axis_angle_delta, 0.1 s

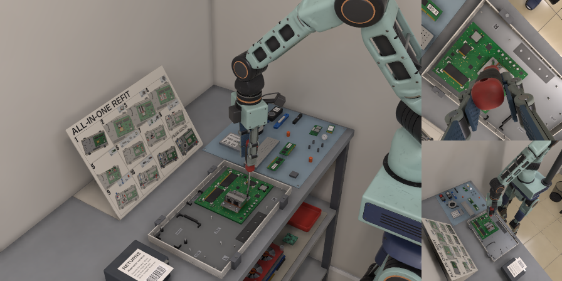R 439 99 184, 2 -2 -100, -85 53 -2, 30. Base. Camera -136 1072 1077, 47 -65 -60, -83 -56 -3

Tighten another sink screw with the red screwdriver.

position: 0.1 0.0 -0.1; rotation: 0.00 0.00 -1.00 29.0; gripper: 2.1
